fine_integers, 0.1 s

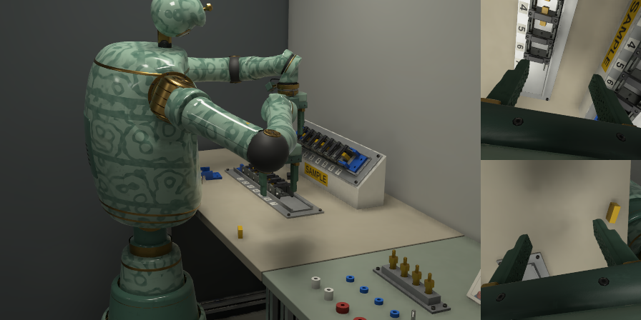R 327 -219 133, 1 1 -100, -98 -19 -1, 76. L 444 129 197, 1 -3 -100, 98 22 0, 74. Base. Camera -117 -1941 727, 19 94 -28, 98 -19 0
32686,-21930,13270,-24138,19948,-48,7580,44400,12901,19748,19480,24274,-302,7386,0,0,0

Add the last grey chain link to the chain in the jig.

32718,-21943,13270,-24145,19954,-58,7580,47032,18250,19796,18980,24303,-832,7580,3,0,0
